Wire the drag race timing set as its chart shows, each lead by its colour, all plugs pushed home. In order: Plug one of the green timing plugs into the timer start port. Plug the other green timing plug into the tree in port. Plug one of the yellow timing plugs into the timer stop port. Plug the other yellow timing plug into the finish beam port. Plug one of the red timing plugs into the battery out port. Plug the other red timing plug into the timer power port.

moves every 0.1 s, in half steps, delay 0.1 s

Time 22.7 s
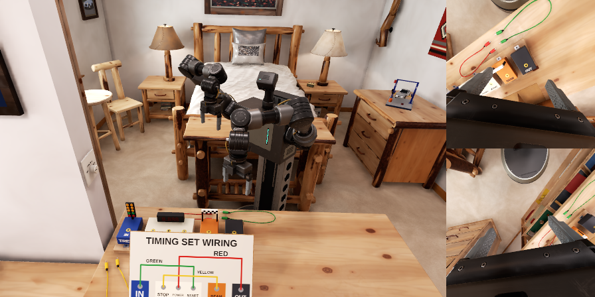C531 R486659579500600500571500430110e455594634 L516676471500600500571500430110e575603497

hold
R503502500 L502508507501502501500
R507504498501502501500e511492497 L502520515506504503500
R515506498503502506500e524482489 L504530525520514508500
R522508496506504511500e537476480 L505530530540528515500
R525510493509506514500e546474471 L510528534556540525500
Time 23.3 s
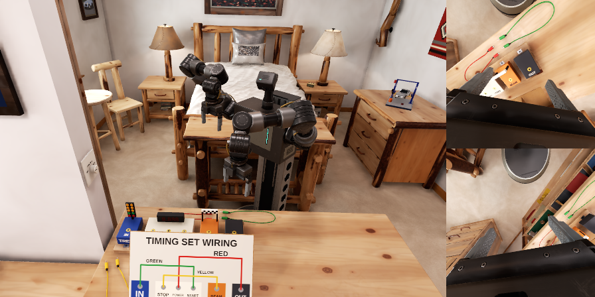C531 R488659579498600501571502429110e457592634 L516680475497600508567508426110e577604494

R525512493511508515500e552474467 L513530536564544534500
R522510493511508515500e555472469 L517528535561542543500
R522510496509508517500e557474471 L521526530559540549500
R522508496509508517500e558476469 L531518520555536556500
R524510498509508517500e560478468 L540514510551530563500
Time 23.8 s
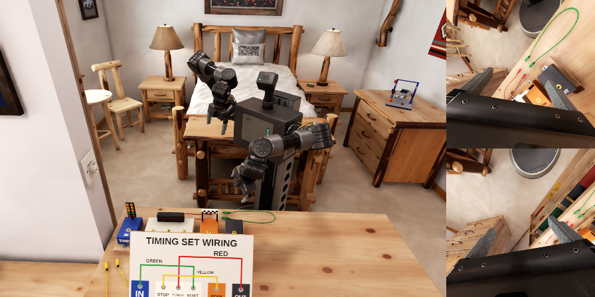C531 R493662578486598510565517426110e469586626 L519686483480581556529559425110e591619479

R522510496508506515500e557482471 L551508495544524570500
R524510495506506511500e551486477 L560506479537516572500
R520508496503504508500e542488484 L572506466529508575500
R511504500502502504500e532490494 L583508457520500576500
R506502500e517492499 L593510450511494573500
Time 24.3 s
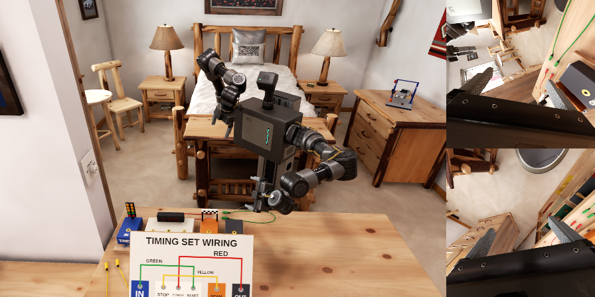C531 R498664577476596516559527424110e482582620 L533688479456540580476581446110e617644468

R501500501500500500500 L603512445503488571500
L609514440496480567500
L614518442488476560500
L619520444479474552500
L622518447474472546500
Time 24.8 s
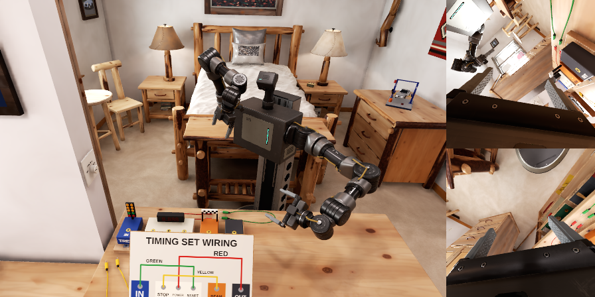C531 R499664576476596516559527424110e484581620 L558692465432511573444557439110e647664474

L614516453470472538500
L600512462470476527500
L588510467471478520500
L592508468467478518500
L608508466458476516500
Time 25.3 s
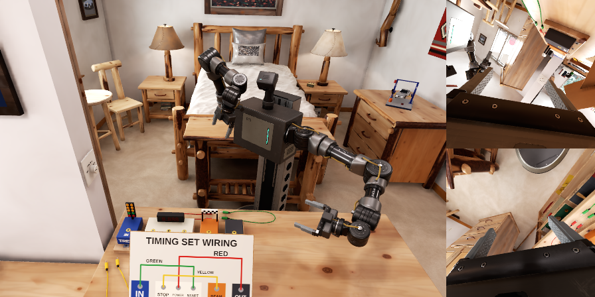C531 R499664577476596516559527424110e484581620 L583695455417507555448525418110e667668486

L620504464450476513500
L619502465445478506500
L615500467443482499500
L606496467442486492500
L605492466437490488500
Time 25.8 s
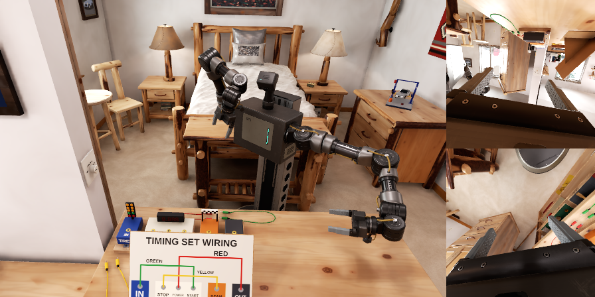C531 R499664577476596516559527424110e484581620 L610696447408520534462484409110e679661497

L603488462433496482500
L599486458430502473500
L589486454429510467500
L577488452432518462500
L569492449436524457500
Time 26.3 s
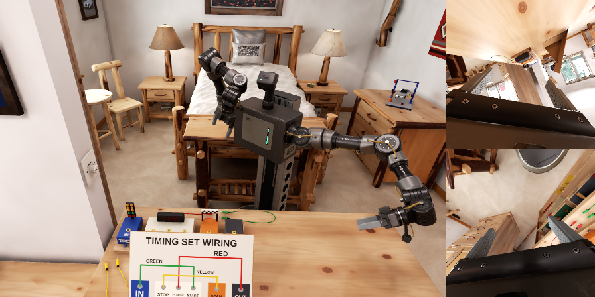C531 R499664577476596516559527424110e484581620 L634693437415551515454444431110e679644501

L560496444439530454500
L551502441443538453500
L544508437450542451500
L541518435455546448500e423492442
L538524435461550448500e423506442
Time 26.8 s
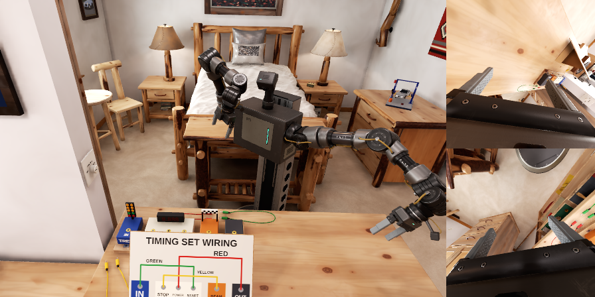C531 R499664577476596516559527424110e484581620 L647693423443582504419445478110e665631492

L537532433465554446500
L536534435470554447500
L534534442477554449500
L532532451482552451500
L524526462489538462500
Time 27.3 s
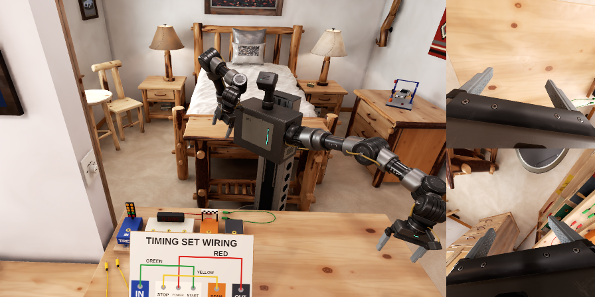C531 R499664577476596516559527424110e484581620 L655701408483598497406484529110e648635479

L519520471493526475500
L512514481495512487500
L508510488
L505504494
hold
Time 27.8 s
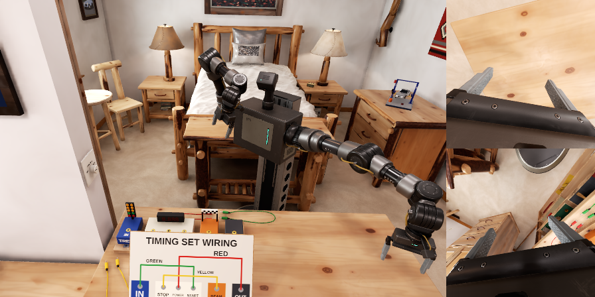C531 R499664577476596516559527424110e484581620 L658705402498600494410500544110e641640475

hold
hold
R500498500 L500498500
R500490500e500490497 L500490500e503494500
R500480500e500478497 L500480500e503484500
R500468500e500466497 L500468500e501468499
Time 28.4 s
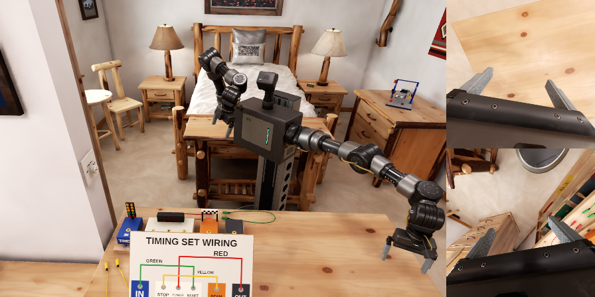C531 R499663576476596516559528424110e484581620 L658704402497600494410500544110e642641475

R499460501e500458497 L500458503e500458500
R499448501e503452500 L500448503e500450500
R499440501e507448504 L499438501e501446501
R501442501e507450504 L500440500e501450501
R501450501e503452500 L500448500e500452500
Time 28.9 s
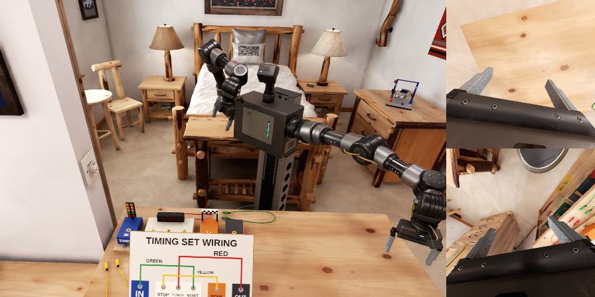C531 R499652576476596516559528424110e485571621 L658692402497600494410500544110e642631475

R500452500e501452499 L501454501e500454500
R497452500e501452499 L500454500e500452500
R497452500e501452499 L500452500e500452500
R500454503e501454499 L499452501e500454500
R501454501e501454499 L499454501e500454500
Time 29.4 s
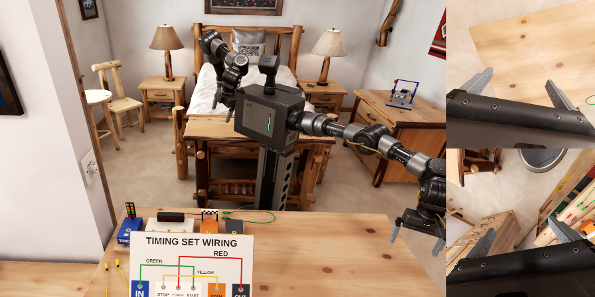C531 R499640576476596516559528424110e485559621 L658681402497600494410500544110e642620475

R500456500e500454497 L500456500e500454500
R500454500e500452497 L500454500e500452500
R499452501e500452497 L500452500e500452500
R500450500e501450499 L499448501e500450500
R499450501e501450499 L500450503e500450500
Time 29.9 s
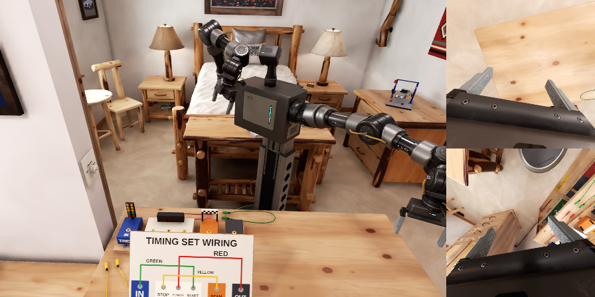C531 R499629576476596516559528424110e485548621 L658670402498600494410500544110e642608475

R499450501e501452499 L500448503e500450500
R499452501e500452500 L500452500e500452500
R500452500e501452499 L499452499e500452500
R500452500e501452499 L500452500e500452500
R500452500e501454499 L500452500e500452500
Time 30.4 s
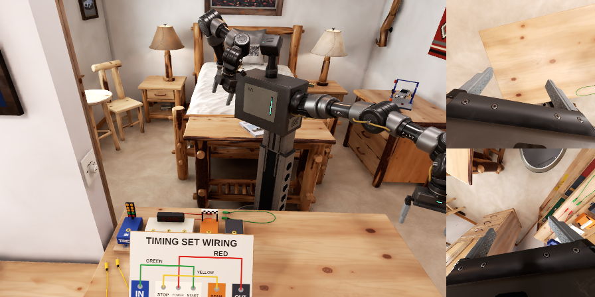C531 R499617576476596516559528424110e485536621 L658658402497600494410500544110e642597475

R501456501e500454497 L500454500e500454500
R500460503e497454494 L499458501e500456500
R499466501e494458492 L499466501e500458497
R499476501e495470493 L500476500e499470499
R500488500 L500488500
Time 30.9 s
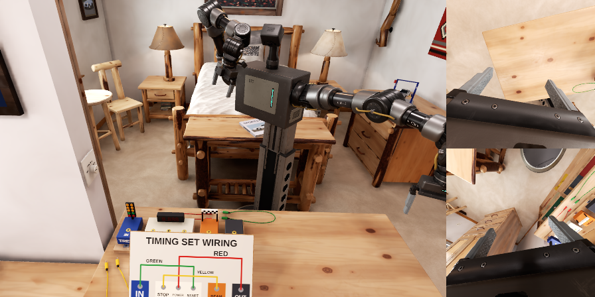C531 R499608577476596516559528424110e485525620 L658648402498600494410500544110e642586475

hold
hold
hold
R499498501
hold
B500500498
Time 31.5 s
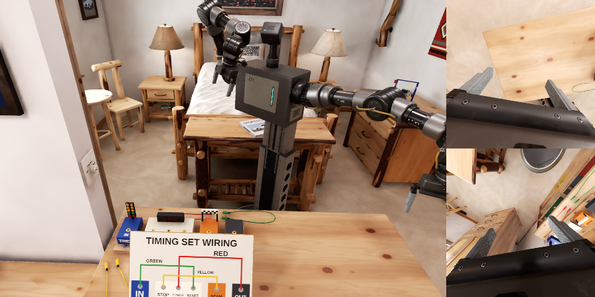C531 R499607577476596516559527424110e484524620 L658648402497600494410500544110e642584475

B500500490
B500500477
L497498500 B500500462
R494500503 L492496500 B500500450
B500500439
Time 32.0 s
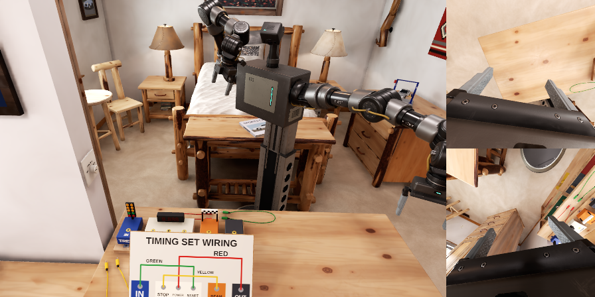C531 R497607581477596517554528421110e484523625 L646648397497600494413500549110e634584471

L493496502 B500500432
L496498502 B500500426
B500500422
B500500421
R500500503 B500500423
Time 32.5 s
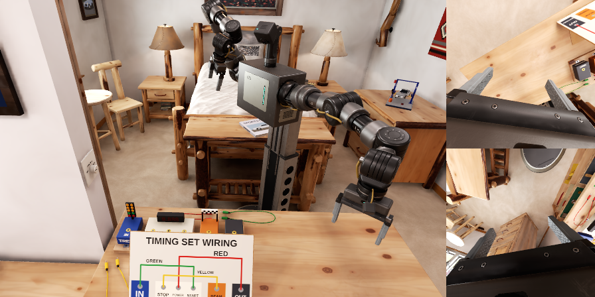C531 R489607601482596522533527410110e489523648 L588647386496600495428500569110e595584461

B500500428
B500500435
B500500445
R504498498 L506500500 B500500455
B500500469
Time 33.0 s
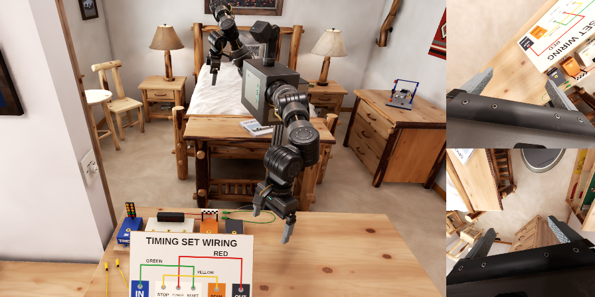C531 R488607623488596526510527404110e499524668 L530647391495600496447501585110e555584461

L506500497 B500500483
R501500496 L507500495 B502500495
B507500501
R500500497 B516500501
B525500500
